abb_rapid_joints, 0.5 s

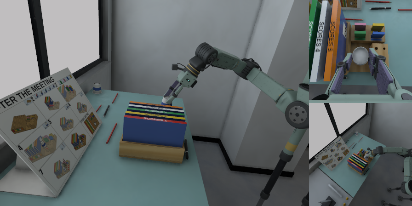R joints 71 102 -72 111 -91 79 41, 767 -94 956, 49 2 -87, 5 -100 1, 41. Torso joints 580. Base. Camera 813 675 1269, 2 -91 -41, -99 -7 10
MoveAbsJ [71.1,102.4,-72.1,111.4,-91.2,79.3,41.1], vmax, fine, tool0;
g_MoveTo 41.4;
Set_torso [580.4];
Set_base [0.0,0.0,0.0];

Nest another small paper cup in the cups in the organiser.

MoveAbsJ [71.3,101.8,-73.4,112.1,-91.2,79.6,42.3], vmax, fine, tool0;
g_MoveTo 41.0;
Set_base [0.2,-0.1,0.0];
